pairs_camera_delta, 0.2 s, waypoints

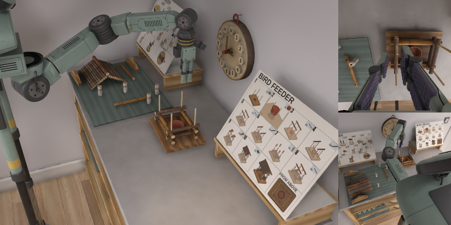R 64 -147 1544, 0 82 57, 35 53 -77, 22. Base. Camera 982, 1 -82 -57

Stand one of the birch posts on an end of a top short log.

position x=-59 y=-19 z=+110 rotation rx=+0.1 ry=+5.0 rz=+3.6 grip=+13 | base forward=+0 left=+0 turn_left=+0.0
